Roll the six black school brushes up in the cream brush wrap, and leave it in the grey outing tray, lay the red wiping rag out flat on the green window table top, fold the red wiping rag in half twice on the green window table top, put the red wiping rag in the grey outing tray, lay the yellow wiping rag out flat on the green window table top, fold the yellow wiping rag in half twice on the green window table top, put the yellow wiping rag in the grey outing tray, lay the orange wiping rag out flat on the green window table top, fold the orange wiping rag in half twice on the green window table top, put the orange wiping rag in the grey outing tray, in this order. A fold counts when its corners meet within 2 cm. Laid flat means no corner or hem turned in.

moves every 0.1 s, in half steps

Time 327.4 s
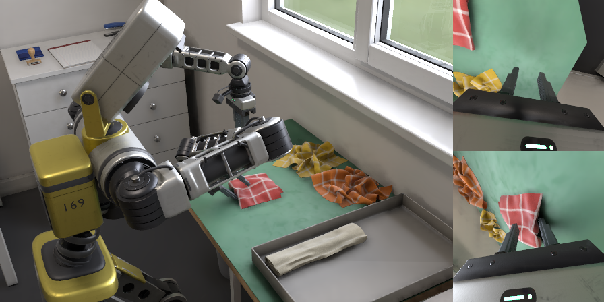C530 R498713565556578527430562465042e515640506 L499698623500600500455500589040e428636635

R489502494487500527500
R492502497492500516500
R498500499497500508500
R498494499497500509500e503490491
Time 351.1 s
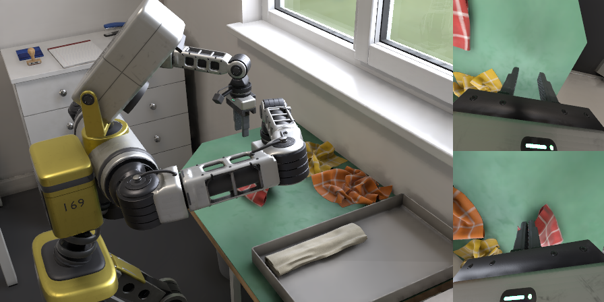C530 R520704561500600500409500459003e523643489 L499698623500600500455500589040e428636635

hold
R500500500
hold
R500502500
R499510497
R499518496
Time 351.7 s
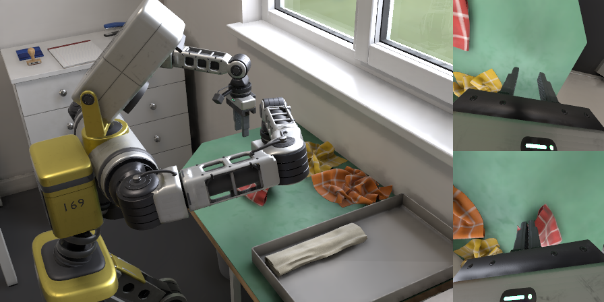C530 R520705561500600500409500459003e523643489 L499698623500600500455500589040e428636635

R501524496
R501526496
R501530496
R500530494e501506496
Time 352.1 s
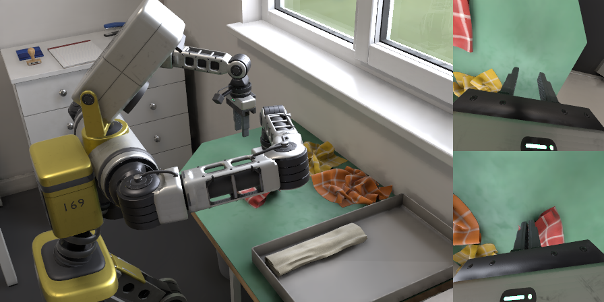C530 R520710560500600500409500459003e523646488 L499698623500600500455500589040e428636635

R500530494
R501526496
R501522496
R501516498500500500519
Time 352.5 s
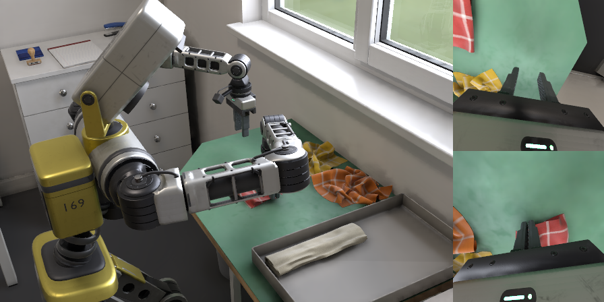C530 R521716559500600500409500459003e524648488 L499698623500600500455500589040e428636635

hold
hold
hold
R500500500
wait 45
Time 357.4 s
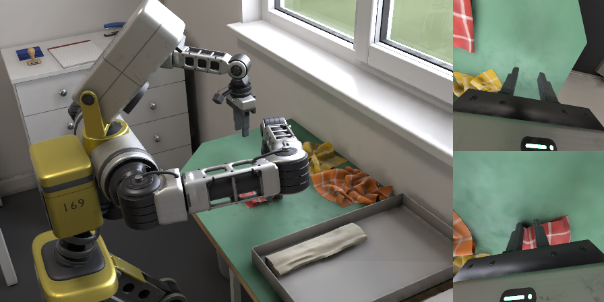C530 R520717559500600500409500459022e524648488 L499698623500600500455500589040e428636635

R501496498500504500500
R499486496500516500500
R499476491500524500504
R499472485500528500500
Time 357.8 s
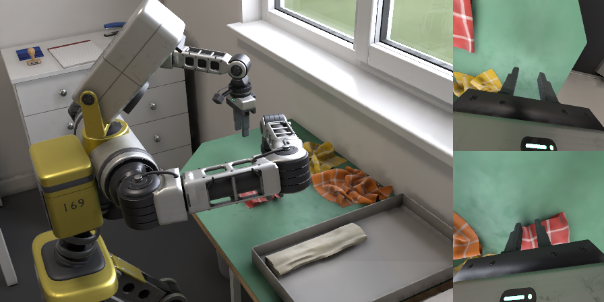C530 R520713557500600500404500470026e524647486 L499698623500600500455500589040e428636635

R497470478500528500500
R496470469500528500500
R496472461500528500504 L501500496
R495476454500528500500 L508502484
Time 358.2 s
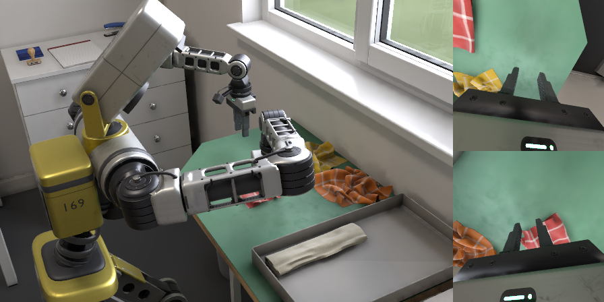C530 R520707550500600501400500491030e525644480 L499698622500600500455500589040e428636635

R493478451499526502500 L514504471
R491482446497526501500e501482454 L517504462
R492484444498528499504e499480447 L519504456
R491488446500528500500 L523504451
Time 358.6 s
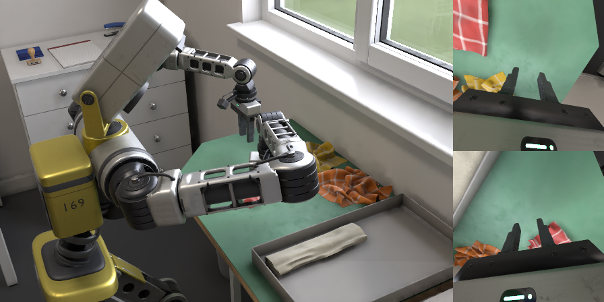C530 R518703539501600500401501511034e525640469 L503699614500600500455500589040e433635633

R493490447499528502500 L525506445
R492492449499528502500 L528508442
R493494453500528500504 L530506438
R493496458500526500500 L530506436e543492468
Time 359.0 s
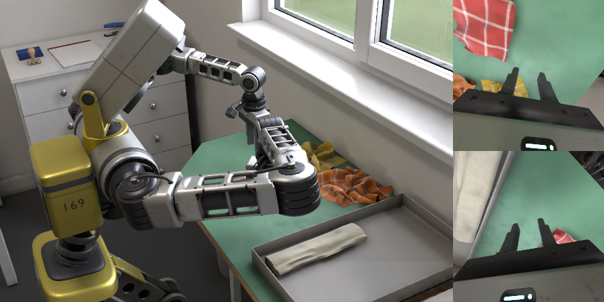C530 R516702528500600501405500532038e524639458 L509701601500600500455500589040e442636628

R494496462498526499500 L528508436
R496496469498528499500 L528506438
R497498478499524502500 L528506438
R498500487 L528506442
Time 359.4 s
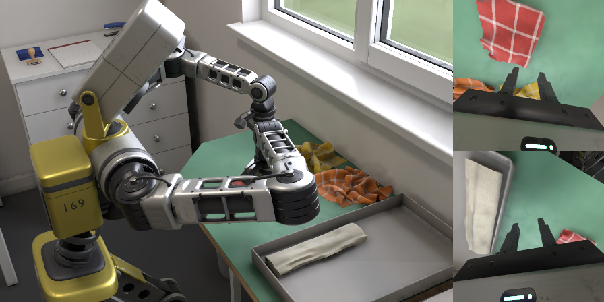C530 R516701522500600500412500548038e523639451 L515702588500600500455500589040e451635621

R499500496500504500500 L527506446
L523506451
L519506458
L516504465
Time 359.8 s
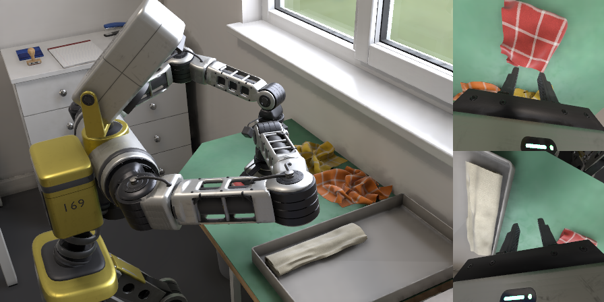C530 R516701522500600500413500549038e523639451 L520703578500600500455500589040e458637614

L512502472
hold
L501500496
hold
hold
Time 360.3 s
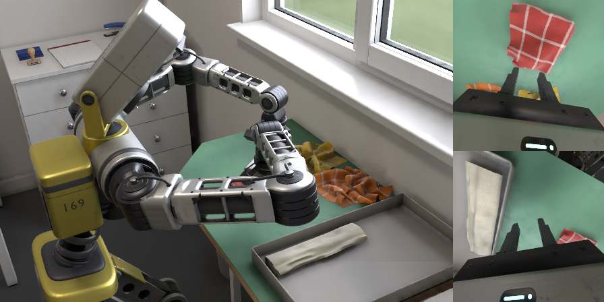C530 R516701522500600500413500549038e523639451 L521704575500600500455500589040e460637611

L489494513e490488509
L478490526
L468486538
L462484544
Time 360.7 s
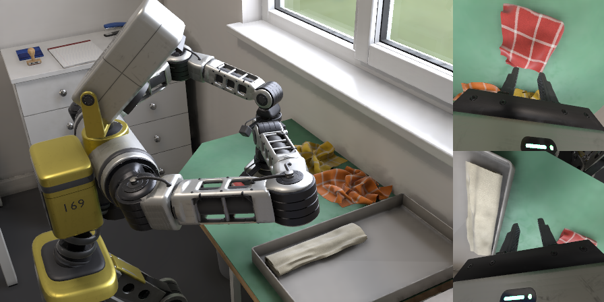C530 R516701522500600500413500549038e523639451 L517702580500600500455500589040e456635616

L455482550
R499500502500498500500 L448482552
R502502511500488500500 L441484556e438484546
R506502521500478500500 L436486556
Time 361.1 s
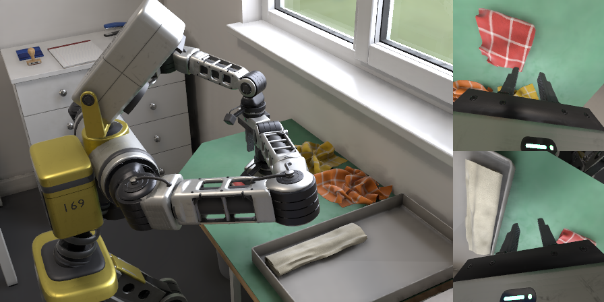C530 R516701523500600500411500546038e523639451 L506698591501600500455500589040e444633626

R507504528500474500500 L432488557
R508506532500474500500 L428490558
R508506539500474500500e506496538 L428492556
R510506544500472500497 L428496551
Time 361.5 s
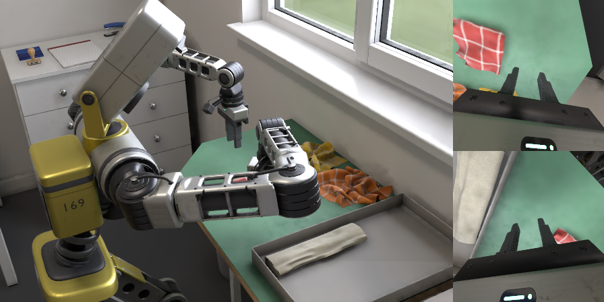C530 R517702530500600500404500528038e524639458 L491696603501600500455500589040e427633635

R512508546500472500500 L429498546
R511510548500474500500 L433500541
R510512550501474498500 L439500536
R510514552501474498500 L445502532e437510510
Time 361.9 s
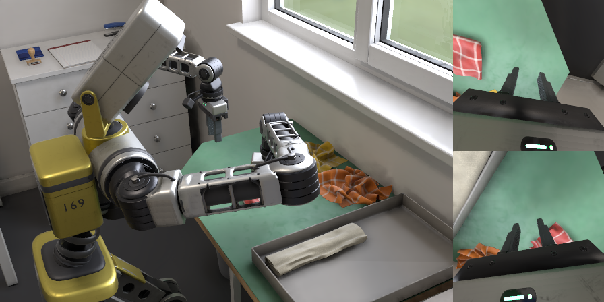C530 R520704540500600499400500508035e525641469 L477696612501600500455500589040e410636640

R509516549500474500500 L453502526e447506505
R507518547502474501497 L461502521
R506520544502474501500 L477502511
R505520542501474498500
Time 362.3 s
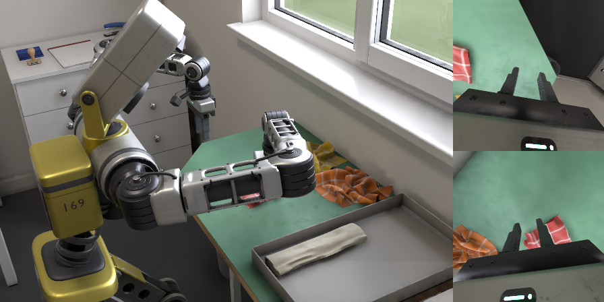C530 R521708550500600500401500488032e525644479 L469696616500600500455500589040e401637641

R504520537501472498500
R502520532500472500500
R500518525500474500500
R500516519500476500497
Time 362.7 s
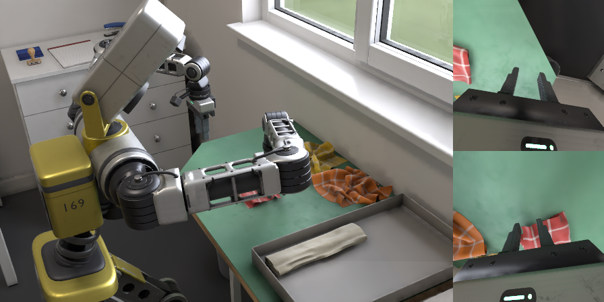C530 R522712557500600499405500469032e524647486 L469696616500600500455500589040e401637641

R501514511502484501500
R501514504
R500516500e500502500
R500518500e499500502
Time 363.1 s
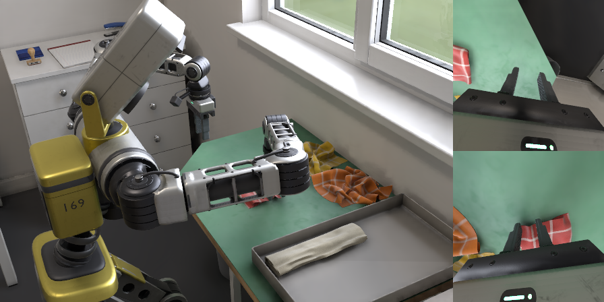C530 R522716559500600500408500462029e524648487 L469696616500600500455500589040e401637641

R500516500
R500514500
R500508500
hold
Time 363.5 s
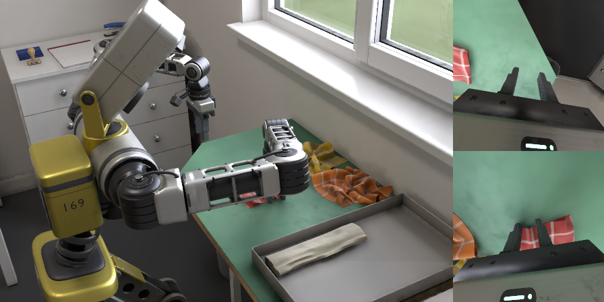C530 R522718559500600500408500462029e524649488 L469696616500600500455500589040e401637641

R500506500498500499494
hold
hold
hold
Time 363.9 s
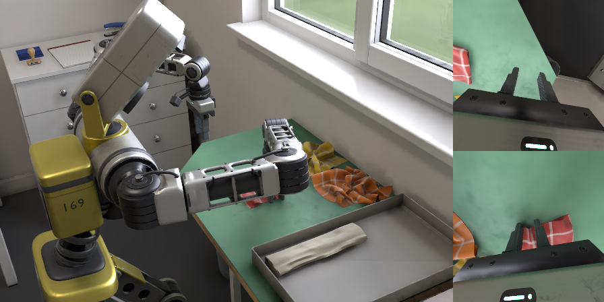C530 R522718559500600500408500462023e523649488 L469696616500600500455500589040e401637641

R501506498500500500494
hold
hold
R501506498500502500494
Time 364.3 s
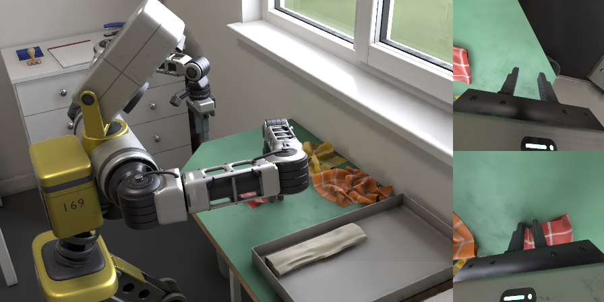C530 R522718559500600500408500462018e523649488 L469696616500600500455500589040e401637641

hold
hold
R501506498498500499494
R501506498498500499494
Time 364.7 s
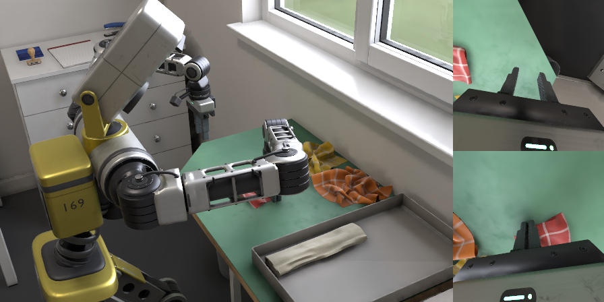C530 R522718559500600500407500462003e523649488 L469696616500600500455500589040e401637641

R501506498498500499495
hold
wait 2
R501504498
R500498500
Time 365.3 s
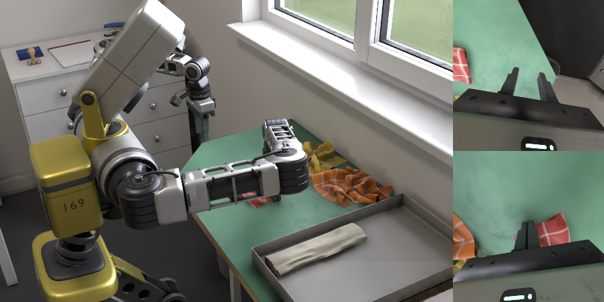C530 R522718559500600500407500462002e523649488 L469696616500600500455500589040e401637641

R500490500
R498480499
R497472501
R499468502
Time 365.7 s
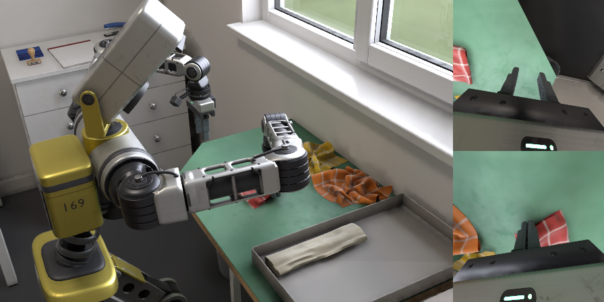C530 R521713559500600500407500462002e523647488 L469696616500600500455500589040e401637641

R499466502
R499466502
R499466502
R499468502
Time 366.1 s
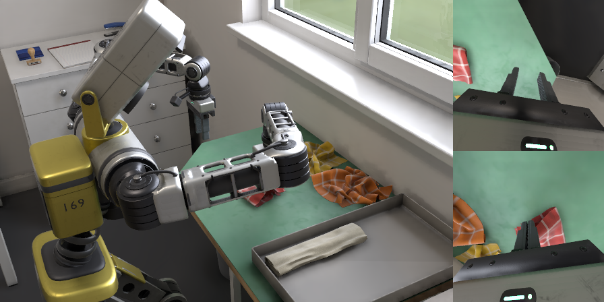C530 R521706559500600500407500462002e523644488 L469696616500600500455500589040e401637641

R499472502
R499476502
R499482502
R499490502
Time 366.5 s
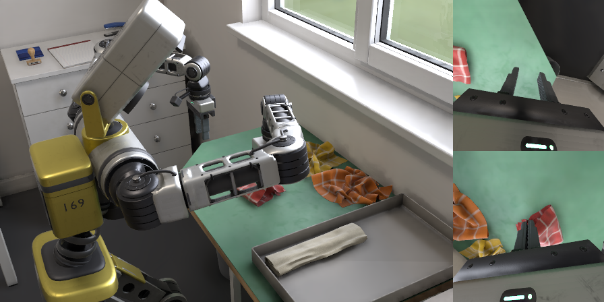C530 R521701560500600500407500462002e523642488 L469696616500600500455500589040e401637641

R500496500
hold
hold
hold
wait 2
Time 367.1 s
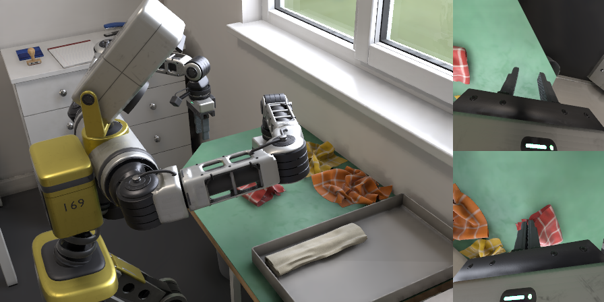C530 R521701560500600500407500462002e523642488 L469696616500600500455500589040e401637641

hold
hold
hold
hold
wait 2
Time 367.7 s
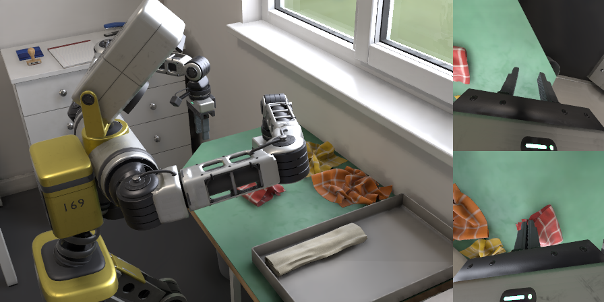C530 R521701560500600500407500462002e523642488 L469696616500600500455500589040e401637641

hold
hold
hold
hold
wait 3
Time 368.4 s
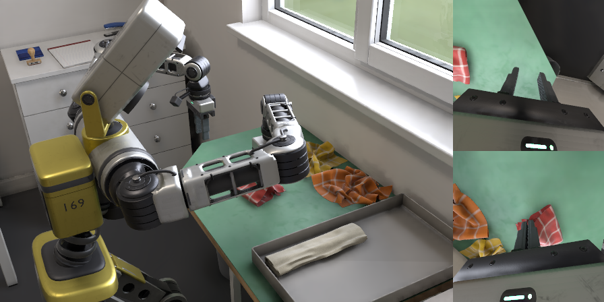C530 R521701560500600500407500462002e523642488 L469696616500600500455500589040e401637641

hold
hold
hold
hold
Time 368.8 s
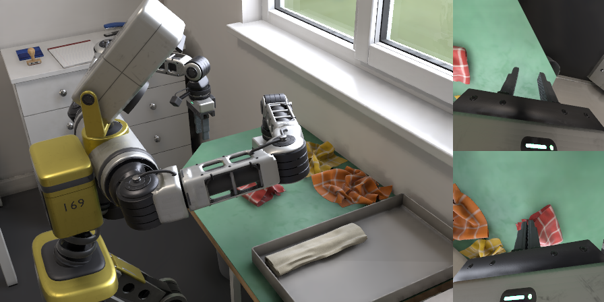C530 R521701560500600500407500462002e523642488 L469696616500600500455500589040e401637641

hold
hold
hold
hold
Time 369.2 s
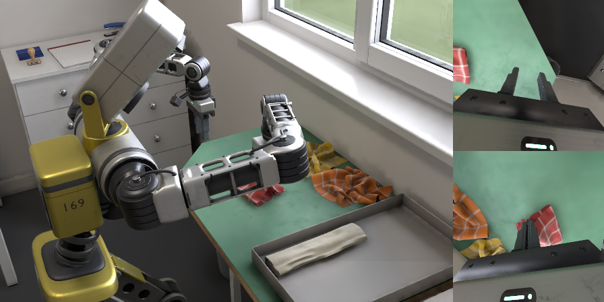C530 R521701560500600500407500462002e523642488 L469696616500600500455500589040e401637641

hold
hold
hold
hold
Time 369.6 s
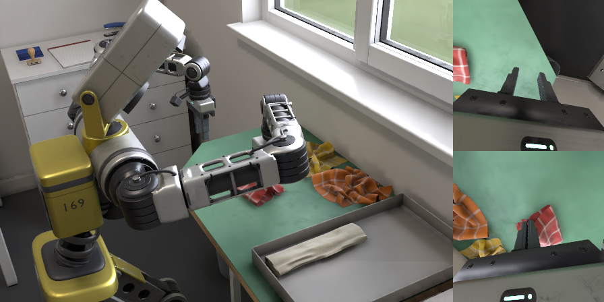C530 R521701560500600500407500462002e523642488 L469696616500600500455500589040e401637641

hold
hold
hold
hold
hold
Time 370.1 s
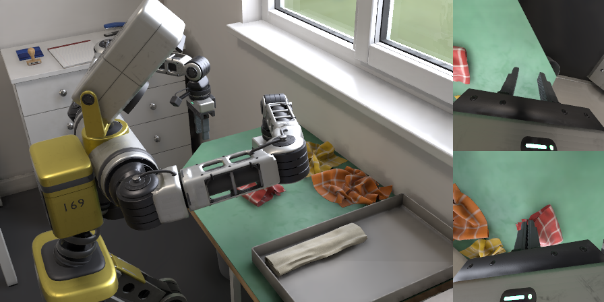C530 R521701560500600500407500462002e523642488 L469696616500600500455500589040e401637641

hold
hold
R497490501502506501500
R497480503504512499500
R494472504504516499500e498480493
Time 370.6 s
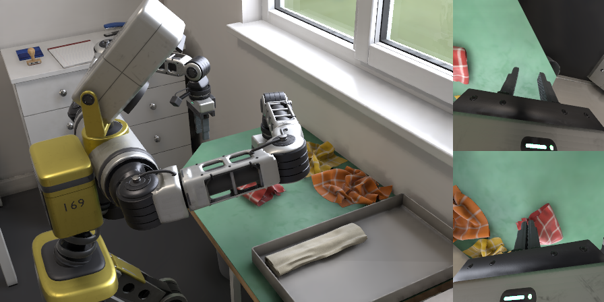C530 R521699560500600501406500466002e523641487 L469696616500600500455500589040e401637641

R494470506504516501500e496476499
R493468508504516501500e496480499
R493464508504516499500
R491460508504516499500
